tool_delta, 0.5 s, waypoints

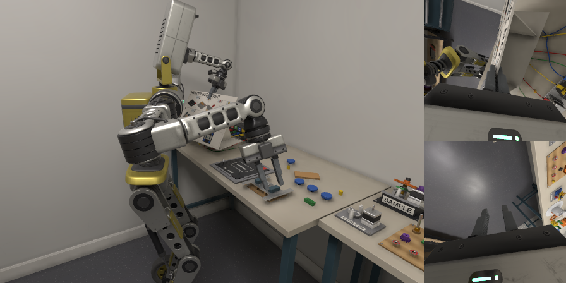R 161 331 624, 30 93 -23, 95 -27 15, 30. L -13 256 1561, -46 87 -18, 67 47 58, 3. Base. Camera 573, 0 32 95, 100 0 0

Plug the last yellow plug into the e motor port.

R500500500 L508533482499515527497 B500500500
